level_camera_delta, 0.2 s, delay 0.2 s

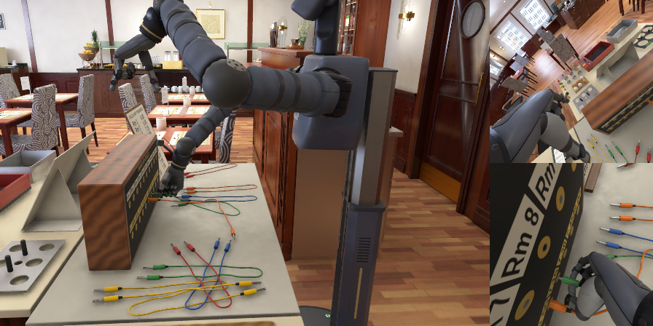R -322 559 1286, -46 65 -61, -4 67 74, 1, tips 16 36 105, 19 58 108, 7 46 63, -10 43 55, -22 42 51. L -285 112 969, 0 100 0, 100 0 -5, 72, tips 15 12 123, 16 -105 124, 6 -43 74, -10 -40 66, -22 -39 60. Camera 635, 0 31 95, 100 -1 0

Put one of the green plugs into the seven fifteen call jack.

R485500505500499501499t504516492i503482489m500500500r500500500l500500500 L498502499500500500499t500500500i500500500m500500500r500500500l501500501
